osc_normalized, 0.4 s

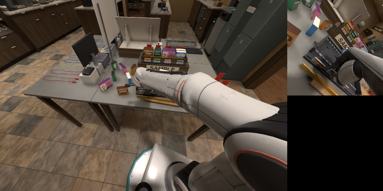R 482 327 42, 13 -26 -96, 96 28 5, 0, tips 21 56 176, 34 76 178, 9 77 178, -14 61 79, -31 60 72. Base. Camera 10 189 582, 58 26 -77, 41 -91 0

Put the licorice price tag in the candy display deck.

[-0.004, -0.002, -0.046, 0.023, 0.012, 0.000, 1.00, 0.000, 0.000, 0.000, 0.000, 0.000, 0.000, 0.000, 0.000, 0.000, 0.000, 0.000, 0.000, 0.000, 0.000, 0.000, 0.000, 0.000, 0.000]
